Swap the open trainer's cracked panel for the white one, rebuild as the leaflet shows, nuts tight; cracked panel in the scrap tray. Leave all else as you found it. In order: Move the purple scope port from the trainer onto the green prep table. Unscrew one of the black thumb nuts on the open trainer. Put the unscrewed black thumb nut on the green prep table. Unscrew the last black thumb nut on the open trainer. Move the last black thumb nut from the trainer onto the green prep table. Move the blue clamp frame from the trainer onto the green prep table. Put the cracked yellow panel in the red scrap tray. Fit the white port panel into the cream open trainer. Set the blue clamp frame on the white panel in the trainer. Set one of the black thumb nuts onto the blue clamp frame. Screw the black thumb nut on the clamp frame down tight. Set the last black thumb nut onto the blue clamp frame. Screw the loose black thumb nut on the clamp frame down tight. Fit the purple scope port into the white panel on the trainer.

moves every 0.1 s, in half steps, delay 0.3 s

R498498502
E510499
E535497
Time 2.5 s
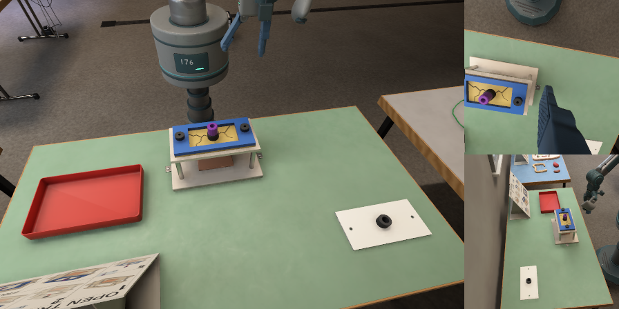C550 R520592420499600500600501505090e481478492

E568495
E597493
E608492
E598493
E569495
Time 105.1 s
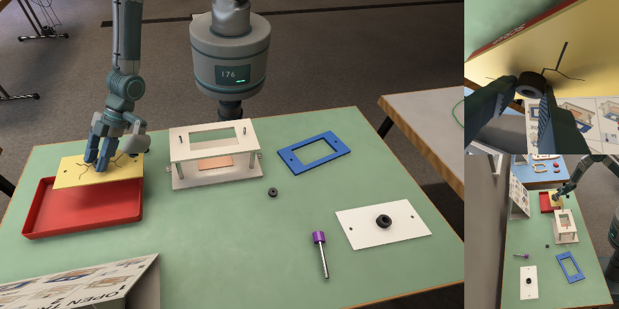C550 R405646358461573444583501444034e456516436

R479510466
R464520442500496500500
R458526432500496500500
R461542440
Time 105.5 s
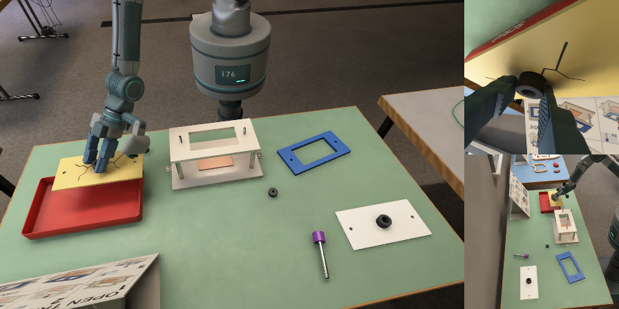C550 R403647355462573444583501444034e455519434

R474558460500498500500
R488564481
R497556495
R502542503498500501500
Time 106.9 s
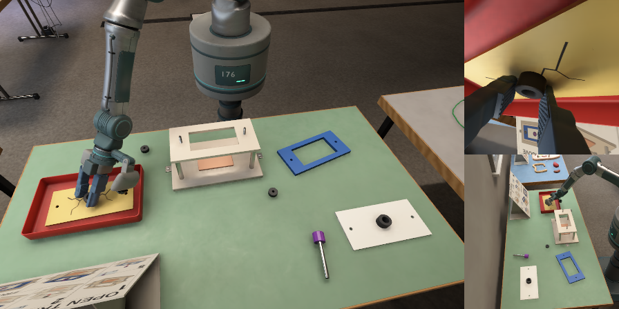C550 R394668342464574443584500446034e450543427

hold
hold
R503486501
R504466500
R513440499
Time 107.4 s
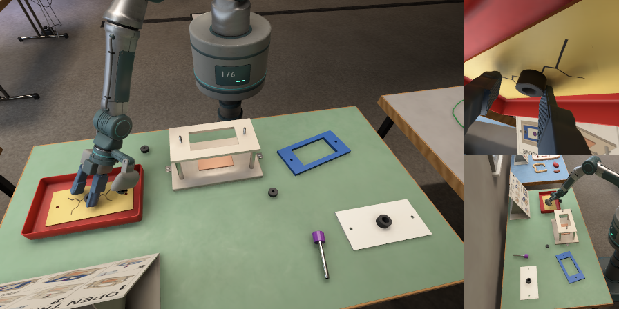C550 R394668342464574443584500446054e450543427

R528418499500498500500
R547408499500494500500
R567410498500490500500
R587426494500488500500
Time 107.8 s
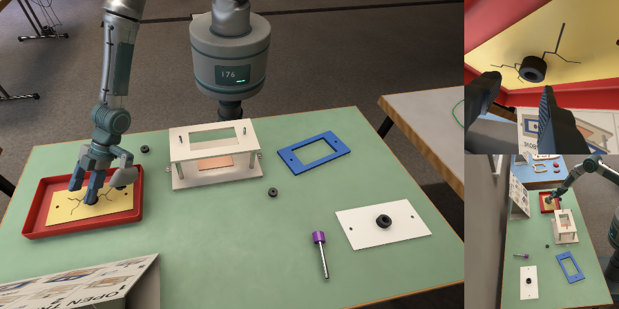C550 R397658341464574443585500447054e452535428

R601442490501486502500
R612462488503486501500
R616478485503484501500
R619488485500484500500
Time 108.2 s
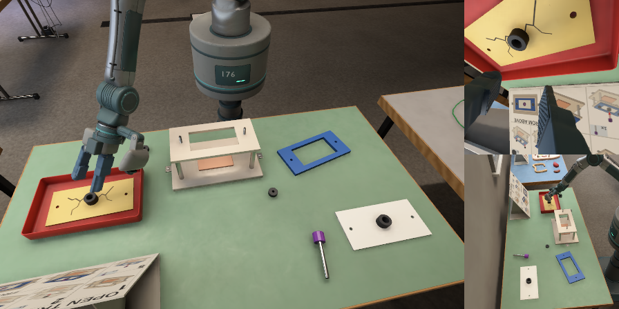C550 R412643340468573440588501453054e461520431

R618494485500482500500
R620496486501482502500
R618498486503482501500
R620496486503482501500
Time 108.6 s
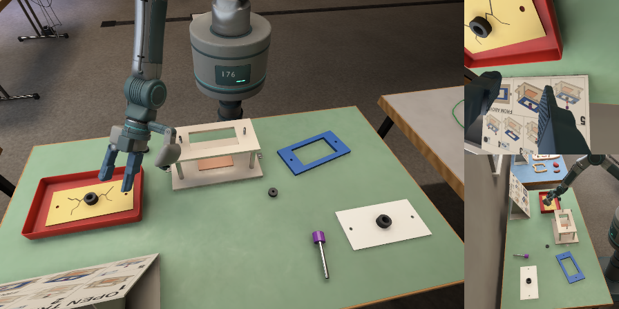C550 R436640337474574438593502463054e472514429

R619496486502482499500
R620496486500482500500
R620498486500482502500
R620498487500482502500
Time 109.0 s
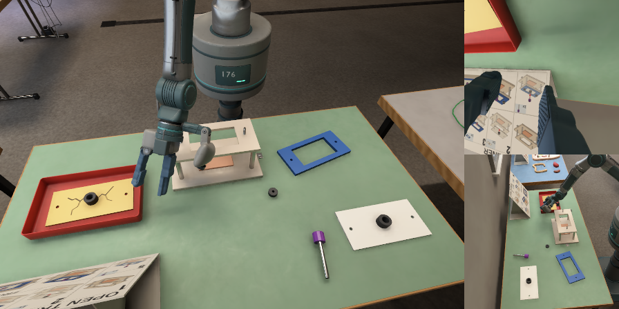C550 R459640333481574436597503475054e484512427

R619498486500482500500
R617498488500480500500
R618498489502480500500
R620496494502482500500
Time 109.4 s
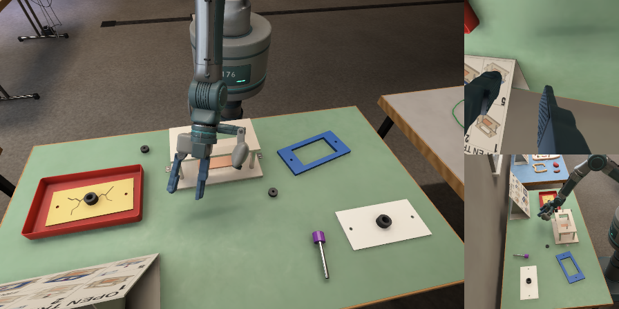C550 R483640330488574434599505487054e496512425

R620496498500482500500
R620496501500482500500
R618498505500480500500
R620496507500480500500
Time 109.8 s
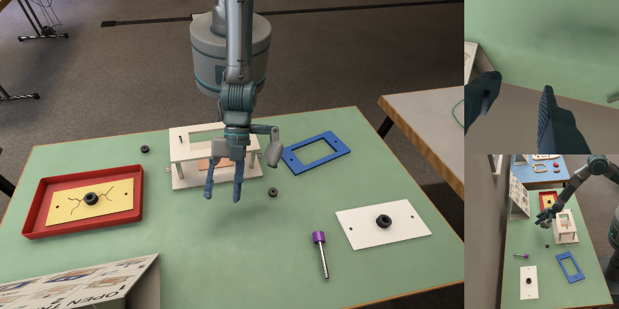C550 R506640328496575434600505499054e507512425

R617498513500482500500
R617496513500482500500
R617498515502482498500
R618496515502482498500
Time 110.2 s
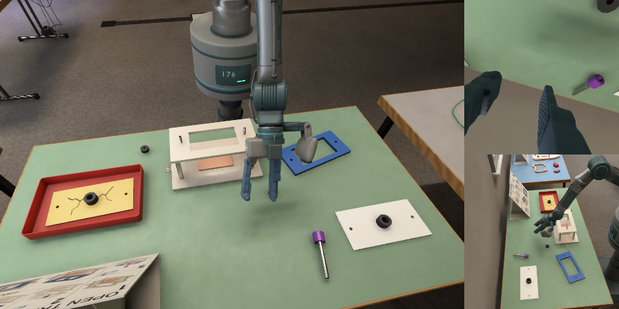C550 R530640329503575434599506512054e518513426

R618496516500482498500
R618496515501480498500
R619496515501480496500
R618496515501482496500
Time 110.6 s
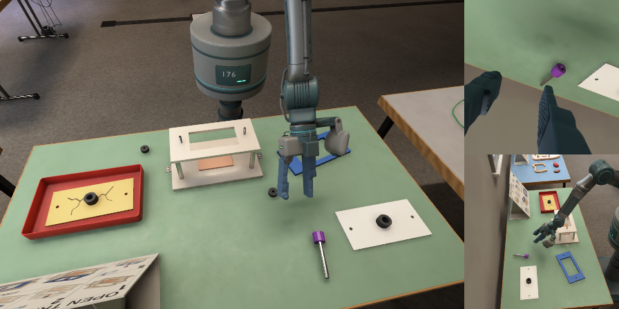C550 R554640332511576436597506524054e529514428

R618496516500482496500
R618496517500482496500
R617496516500482496500
R614500515502484496500
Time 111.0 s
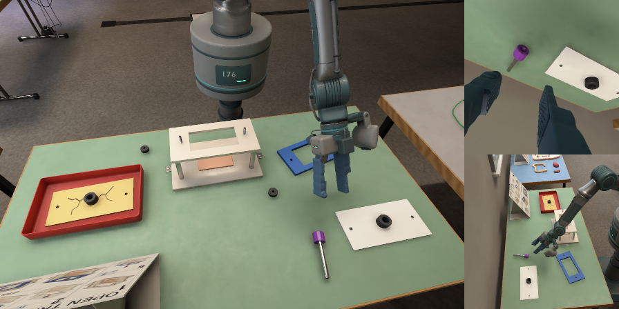C550 R578640335521576438593504536054e539517430

R611502514502484496500
R596508511502486496500
R571512507500488496500
R541512505
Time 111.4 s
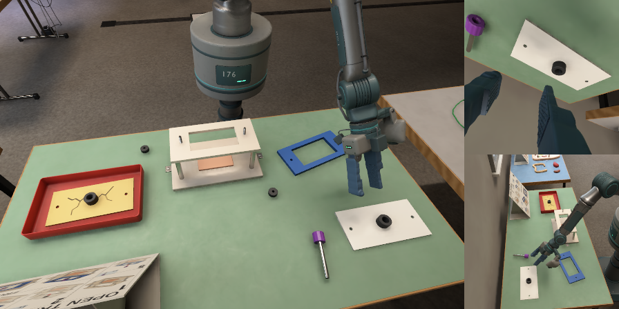C550 R600641337529576442589502546054e549522432

R518502501
hold
hold
hold
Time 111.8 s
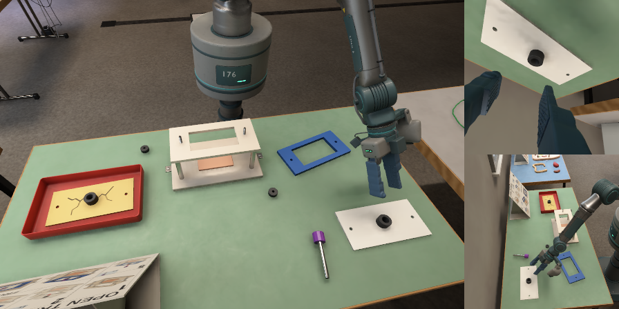C550 R611644338533576444586500551054e553527432

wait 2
R501512491
R508528479497498498500
R515548463497498498500
R523558453495498497500
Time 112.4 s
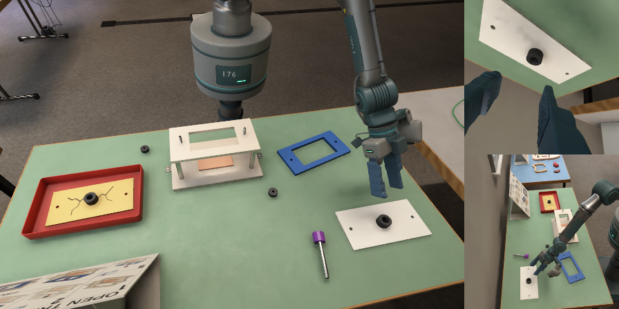C550 R611644338533575444586500551054e553528432

R522566453493498496500
R520566460
R510556476
R502546489498500496500
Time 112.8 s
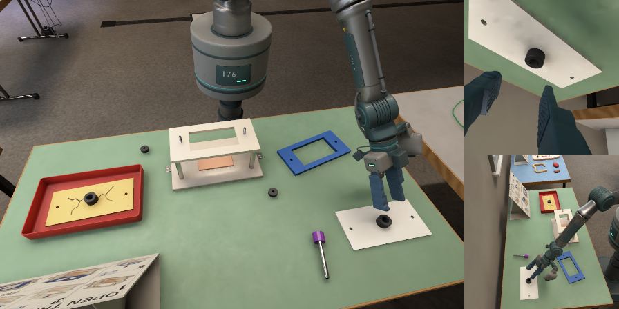C550 R615655330535574442585500552054e555544427

R497534498
R494524501
R494512501
hold
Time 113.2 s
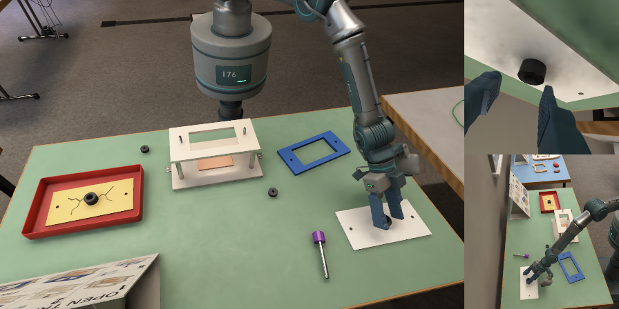C550 R617666325536573441585500552054e556556425

hold
hold
hold
R496496502500500500460
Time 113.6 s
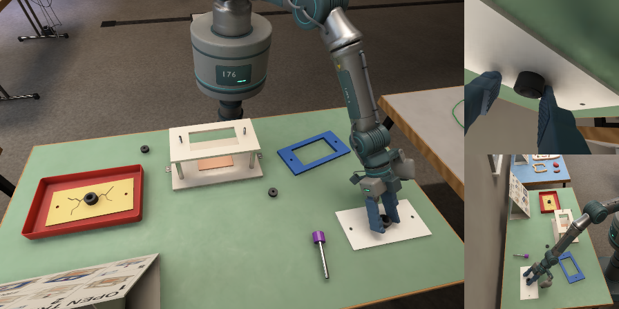C550 R616669325536572441586500552054e556558424

R496496502500500500460
R496496502500500500460
R496496502500500500464
hold
hold
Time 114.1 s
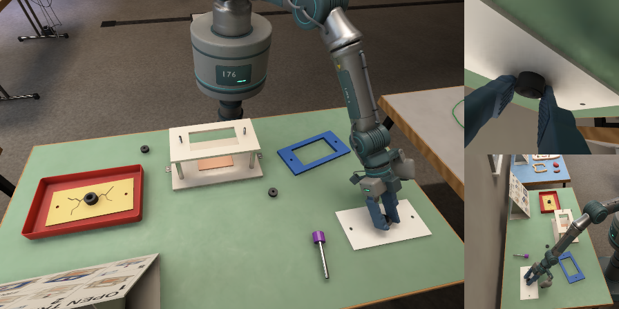C550 R616669325536572441586500552035e556558424

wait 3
R496478502
R495458504
R486432508497500501500
R472420515498498503500
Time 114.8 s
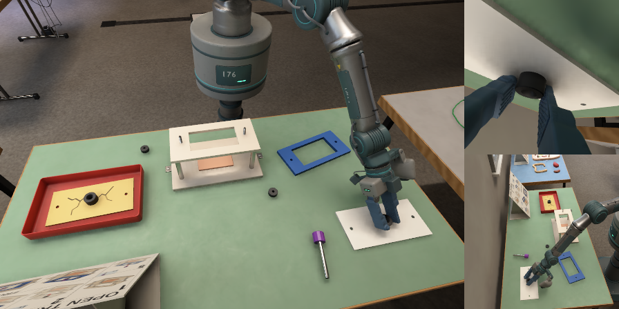C550 R617669325536572441586500552035e556558424

R460406520497496505500
R450398523496496507500
R445396526496496507500
R439400528495496507500
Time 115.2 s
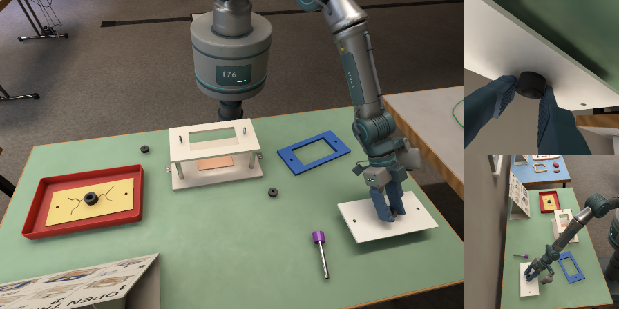C550 R613654327535572440585503553035e554542426

R430410531496496505500
R421420535498496503500
R409436541
R402452544500500503500
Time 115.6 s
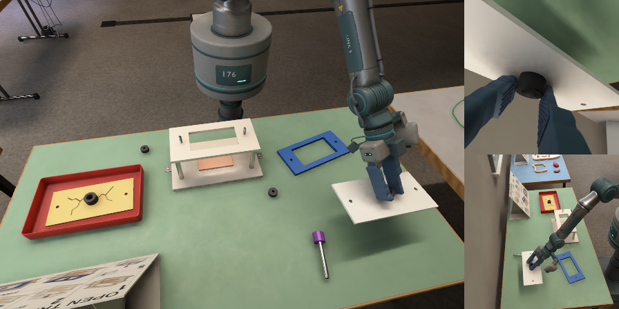C550 R602635332534571438583508555035e547521432

R398470548
R397484550502502501500
R393494551501502498500
R393496552503502497500
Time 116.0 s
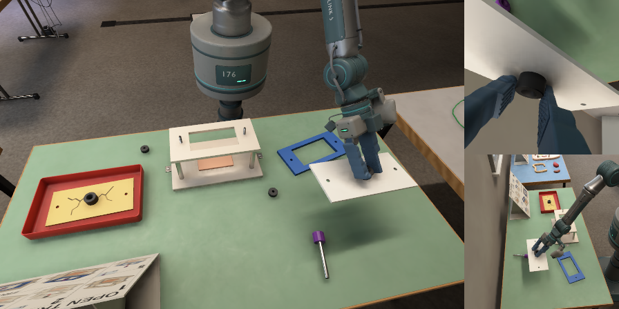C550 R584625341534571438582509556035e537506437

R393498552
R396498550503504500500
R395498550503504500500
R395496551
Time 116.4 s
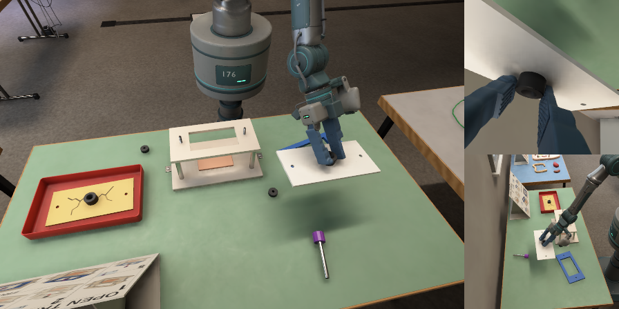C550 R563624351535571439583507555035e525498440

R393498552503502500500
R395498551503504500500
R394498549502504497500
R396498549
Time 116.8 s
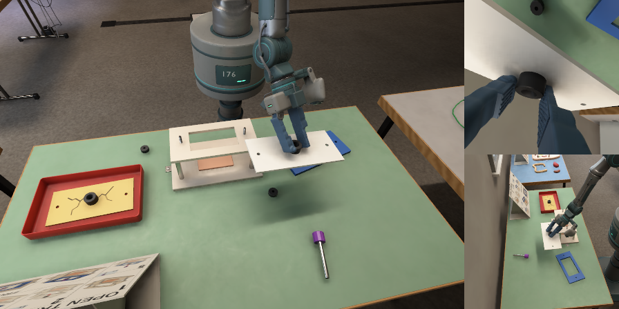C550 R543624361534572439584506554035e514492443

R396498552503502500500
R396498553503502499500
R396496550503504499500
R397498549
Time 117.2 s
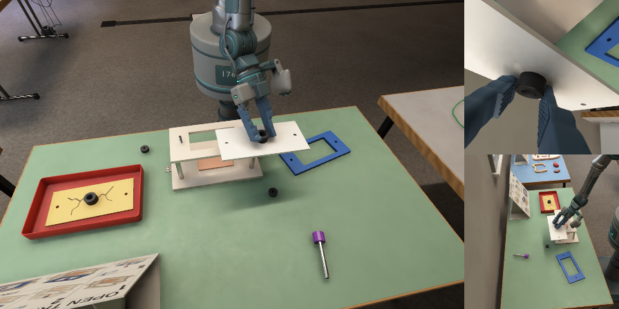C550 R522624371534572440585503553035e501489446

R400498547503502499500
R410500544503502499500
R436512533
R465524518
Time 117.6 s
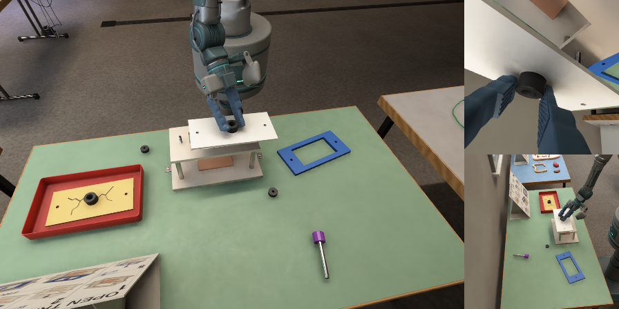C550 R502624381535573441586502552035e487487450

R489520507500502500500
R499506502
hold
hold
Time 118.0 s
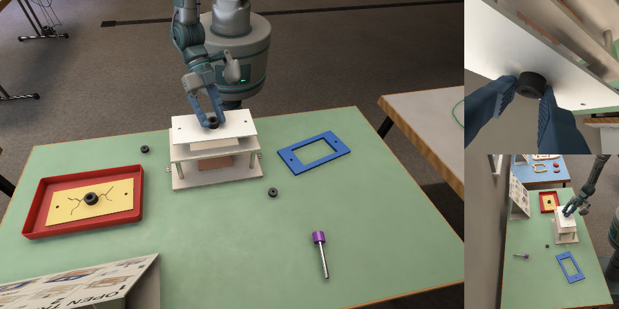C550 R492628385535573441586500551035e480489450

hold
R499502497
R499506495500498500500
R497510493
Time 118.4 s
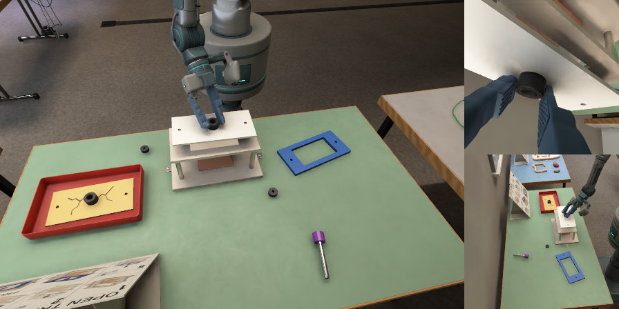C550 R493628386534573441586500550035e480489450

R498510496
R500512500
R501510503499500502500
R501506503
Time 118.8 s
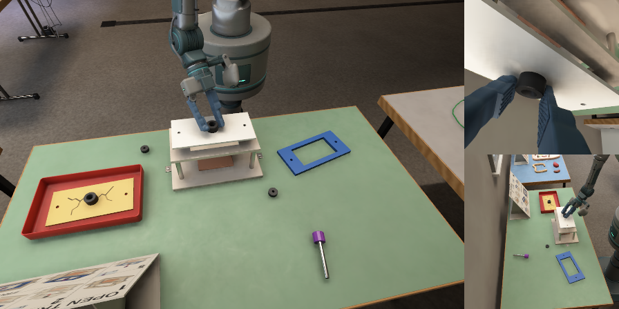C550 R492630384535573441586500551035e479491447

hold
hold
hold
R501508503
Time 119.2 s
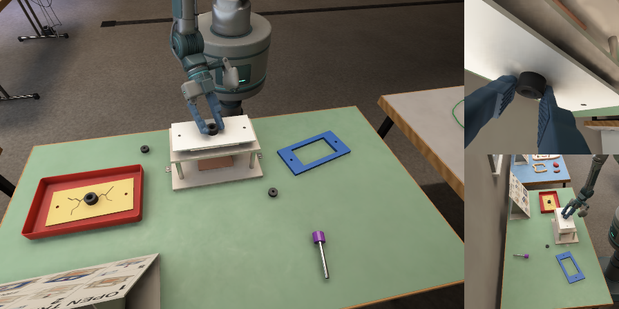C550 R492632384535573441586500551035e478493446

R501518503
R499526502
R499522502
R499514502
hold
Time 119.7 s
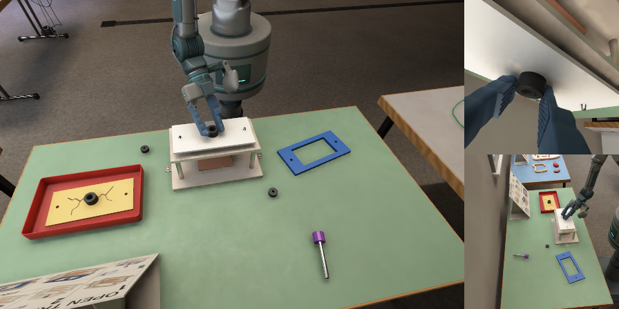C550 R492635384535573441586500551035e477496443

hold
R501498503499500502527
hold
hold
hold
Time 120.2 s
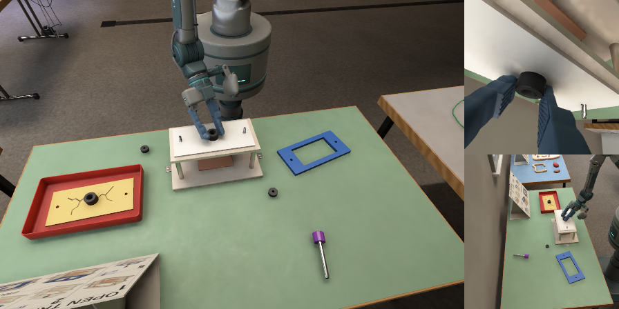C550 R492637384535573441586500551035e477497442

hold
hold
R501494503
R502478504
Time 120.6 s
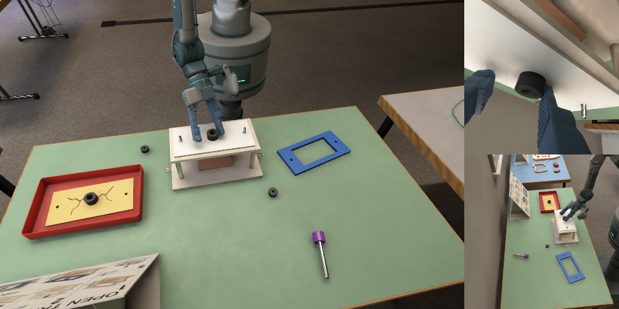C550 R492638384535573441586501551062e477497441

R509458505
R528444508501498503500
R551442508501496506500
R581458510501498506500
R602476512502500504500
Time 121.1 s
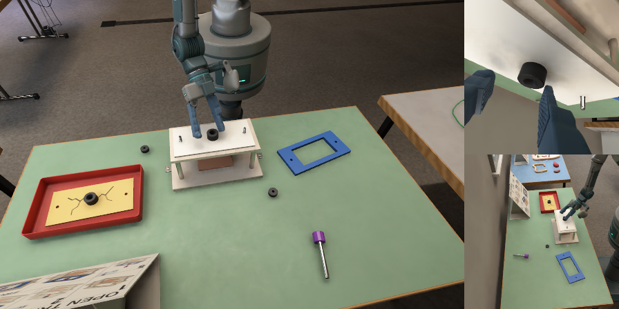C550 R494631385535573441586501552062e480492446

R613492514503502502500
R614496512503502502500
R613502514503502502500
R612506515504502500500
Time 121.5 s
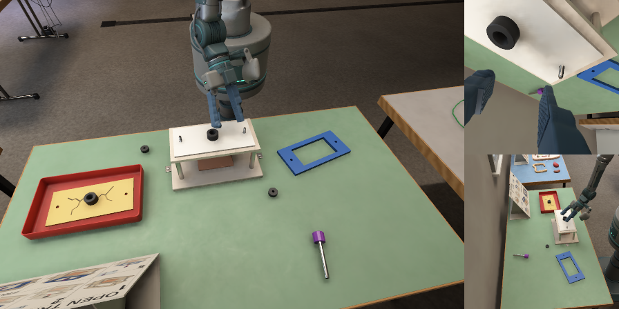C550 R512626386532575443586503552062e495486451

R609518515504504500500
R605530514504504500500
R598550512504506500500
R587564510505506499500
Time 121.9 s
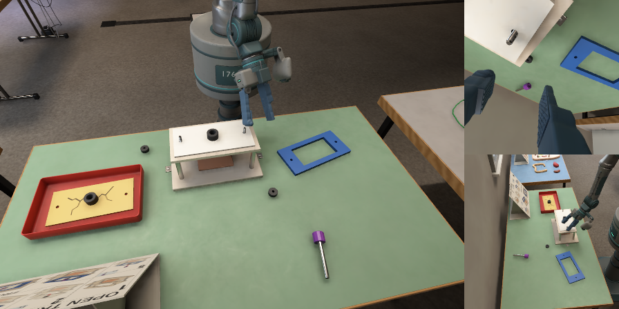C550 R534627389529577444587503549062e512486451

R573576510505508499500
R557576509504508500500
R539564507504506500500
R524546505503504499500
